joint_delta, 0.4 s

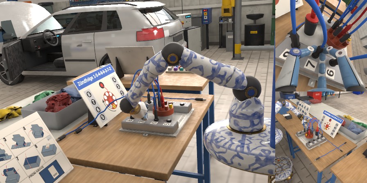R joints -23 54 -16 91 125 -63 51, 576 -108 917, 7 -87 -49, -100 -4 -6, 8, tips 0 -20 146, 7 5 144, -3 6 142. Torso joints 542. Base. Camera -21 1236 1496, 40 -87 -30, -91 -39 -9

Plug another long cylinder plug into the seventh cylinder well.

R505511503494502505497506t500526486i474484478m519484483
